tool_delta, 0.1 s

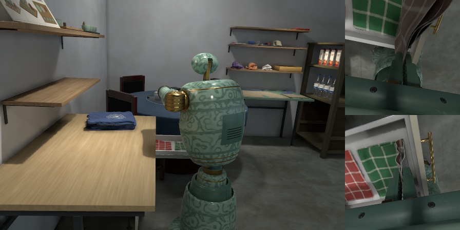R 221 588 1988, -1 100 0, 100 1 3, 4. L 227 601 1791, -1 100 1, 100 1 4, 4. Base. Camera 1397, 1 26 97, 100 -5 0

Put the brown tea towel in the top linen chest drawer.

R498491502500500500498 L498491502500500500497 B500500500
